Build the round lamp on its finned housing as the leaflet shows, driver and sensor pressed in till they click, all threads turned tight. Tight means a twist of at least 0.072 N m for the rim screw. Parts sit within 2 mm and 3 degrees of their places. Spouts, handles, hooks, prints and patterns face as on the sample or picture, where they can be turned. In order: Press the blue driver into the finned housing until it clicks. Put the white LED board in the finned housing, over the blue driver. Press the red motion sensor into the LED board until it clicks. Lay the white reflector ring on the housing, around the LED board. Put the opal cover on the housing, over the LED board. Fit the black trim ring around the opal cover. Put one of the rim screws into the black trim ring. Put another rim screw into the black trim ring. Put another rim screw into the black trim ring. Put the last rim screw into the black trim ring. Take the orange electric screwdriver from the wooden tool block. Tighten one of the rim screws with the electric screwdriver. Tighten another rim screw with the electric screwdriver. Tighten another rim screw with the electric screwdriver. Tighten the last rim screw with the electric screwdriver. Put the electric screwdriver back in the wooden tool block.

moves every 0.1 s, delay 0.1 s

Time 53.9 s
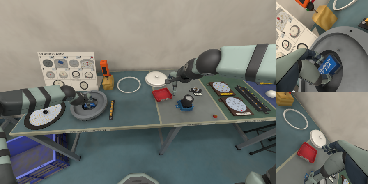C547 R538596349500600499494501600081t513490603i518589604m503590605r489590602e578517274 L415645358492600499518501402031t512483604i520440605m505439605r492463547e395555285

hold
L500502499t504472491i498514497m500513496r500501501
L500504498t505460483i498520494m500519493
L500506498t505460482m499520492
L500508497t506459481i498521493m499520492
L500510497r500499499
L500512497
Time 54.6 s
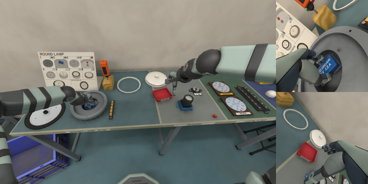C547 R538596349500600499494501600081t513490603i518589604m503590605r489590602e578518274 L415646359493600500518501402030t512482604i520440605m505440605r492464548e395555286

L500514497
L500516497
L500518496
L500520496
L500522495
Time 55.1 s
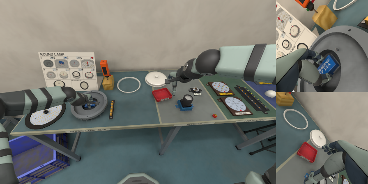C546 R538596350500600499494501600081t513490603i518589604m503590605r489590602e578518276 L414646360492600501519503402030t512482604i519441605m506440605r492463547e395556287

L500523495
L500524494
L500523494
R499501502 L499501501500500500500
hold
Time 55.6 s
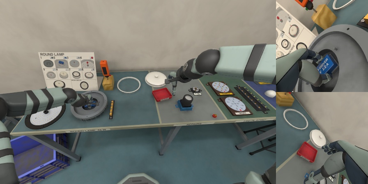C546 R538596350500600499494501600081t513490603i518589604m503590605r489590602e578518276 L414648360492600502519503402030t511483604i519441605m506441604r492463547e395557288

R499500501
hold
hold
hold
L500501500t505460484i499517495m499516494
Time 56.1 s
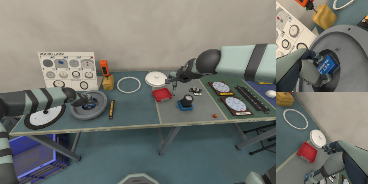C547 R538596349500600499494501600081t513490603i518589604m503590605r489590602e578518274 L415647359492600502519503402030t512484604i519442605m506442604r492463547e395556286

L500500501t503470491i499512497m499512496
L500500501t501489498i499504499m500504499
Lt499500500i499500500m499500500
L500500500t500500499i500499500m500499500
Lt500499500
Lt500499500i500498500m500498500
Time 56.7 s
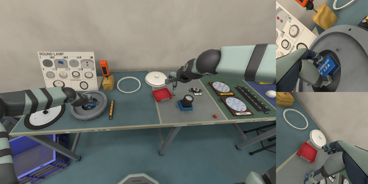C547 R538596349500600499494501600081t513490603i518589604m503590605r489590602e578518274 L415647359492600501519503402034t511488604i519442605m506441605r492463547e395556286

Lt500501500i500496500m500497500
Lt501504499i500491500m500493500r500501502
Lt501505499i501491500m500492500r500501504
Lt501502500i501494500r500501504
Lt501499500i501498500m500498500r500501505
Lt500497501r500501504
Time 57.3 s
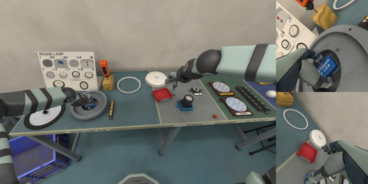C547 R538596349500600499494501600081t513490603i518589604m503590605r489590602e578517273 L415647359492600502519503402047t512492604i520432605m506433605r492464550e395556286

Li500501500r500501504
Lr500501503
hold
L501498499
L501493499
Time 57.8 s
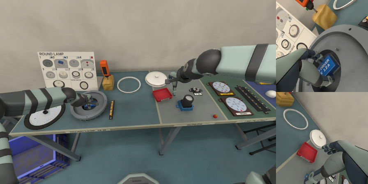C547 R538596349500600499494501600081t513490603i518589604m503590605r489590602e578517273 L415647359492600502519503402044t512489605i520433605m506433605r492466555e395556286

L500486499
L500477499
L498471498t500498500i500502501m500501501
L484471496500499499500t500496499i500502500m500501500
L468477493t501487498i499506499m499506499r500500498
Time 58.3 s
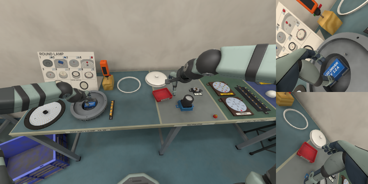C547 R538596349500600499494501600081t513490603i518589604m503590605r489590602e578517273 L413636358492600502519503402043t512489605i520433606m506433605r492466555e394551283

L456487490499498499500t500498500i500501500m500501500r500500501e477503476
L449495489499497498500t500502500i500499500r500500501
L447499489500497498500m500498501r500500501
L448500489500497499500
L449500489500497499500
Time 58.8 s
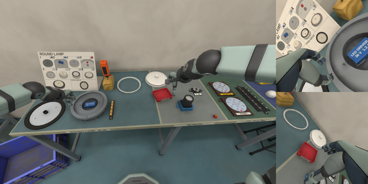C547 R538596349500600499494501600081t513490603i518589604m503590605r489590602e579518274 L388632354496600501524502403039t513486604i520435605m505435605r492466556e383551270

L449499489500497498500
L448499488500497498500
L449499488500497499500
L449499489500497499500
L452501490500497499500
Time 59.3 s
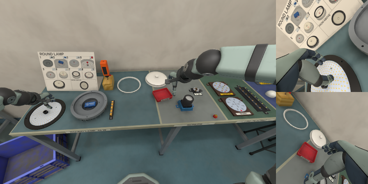C547 R538596349500600499494501600081t513490603i518589604m503590605r489590602e579518274 L363632349499600500528500404040t513487604i520434605m505434605r492466556e376556261

L462510491500498499500
L474518493
L486519496
L496515499
L501507500
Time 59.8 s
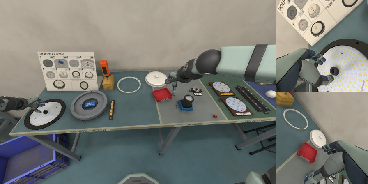C547 R538596349500600499494501600081t513490603i518589604m503590605r489590602e579518274 L344640345500600500531499405040t513487604i520434605m505434605r492466556e376561262

L502501499
hold
hold
L501506498500499500500t500499501i500501500m500502500
L501513498t500498500
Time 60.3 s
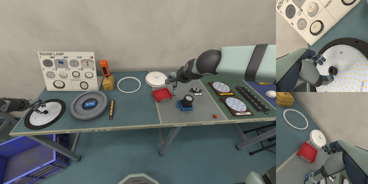C547 R538596349500600499494501600081t513490603i518589604m503590605r489590602e579518274 L344641346500600500531500405040t513487604i520434605m505434605r492466556e376563262

L502515499t500493500i500503500m500503499r500500499
L502513499t500498500m500502500r500500499
L501508499t500497500m500502500
Lt500501500m500500501r500500501
Lt500501500r500500501
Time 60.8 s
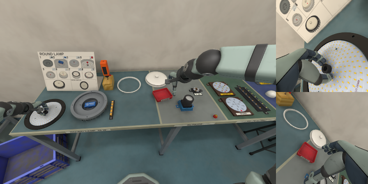C547 R538596349500600499494501600081t513490603i518589604m503590605r489590602e579518274 L344648345500600500532500405033t513483604i520437605m505438605r492466555e376566264

Lt500499500i500501500m500502500
Lt500496500i500504500m500505500
Lm500506499
Lt500496500i500504500m500506500
Lt500496500i500504500m500505500
Lt500496500i500504500m500505500
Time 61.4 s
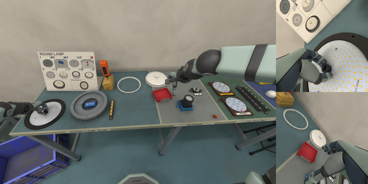C547 R538596349500600499494501600081t513490603i518589604m503590605r489590602e579518274 L345648345500600500532500405025t513480604i520441605m505443605r492466556e376566264

Lt500496500i500504500m500505500
Lt500501500i500504500m500501500
Li500505500
Lt500496499i500501500m500502499
Lt501490498i500501499m500504498r500500498
Lt501488497i499501499m500505498
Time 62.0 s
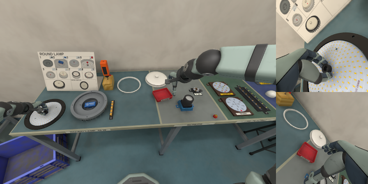C547 R538596349500600499494501600081t513490603i518589604m503590605r489590602e579518274 L344648345500600500532500405020t513479605i520446606m505447605r492466556e376566264

Lt501490498i499503499r500500497
Lt500492498
Lr500500498
Lt500492498i500504499r500500498
Lr500500498
Lt501491498m500505498r500500498
Li499504499r500500498
L502498499r500500498
Lr500499498
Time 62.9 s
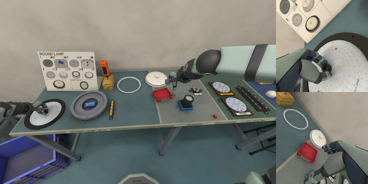C547 R538596349500600499494501600081t513490603i518589604m503590605r489590602e579518274 L345648345500600500532500405018t513477604i520445605m505447605r492466550e376566264

Lt500490498m500506498r500499498
Li499505499
Lr500499499
L501498499
L501494499t501489497m499506498r500499499
L501488499
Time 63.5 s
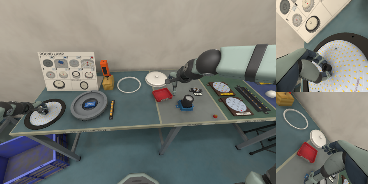C547 R538596349500600499494501600081t513490603i518589604m503590605r489590602e579518274 L345648345500600500532499405018t513477605i520446605m506448605r492464547e376566264

L501480498e499494496
L501471498e499490495
L508464500500501500500e500486495
L519461502499503500500
L532469504499506500500
